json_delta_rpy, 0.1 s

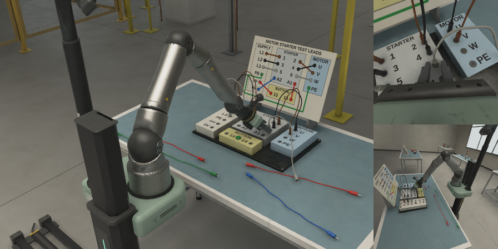R 658 -45 907, 65 -27 -71, -38 -93 0, 25. Base. Camera -709 -1002 1888, 60 63 -49, 70 -71 -7

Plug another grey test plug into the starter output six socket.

{"arm": {"position": {"x": 0.0, "y": 0.0, "z": -0.3}, "grip": 0.24}}
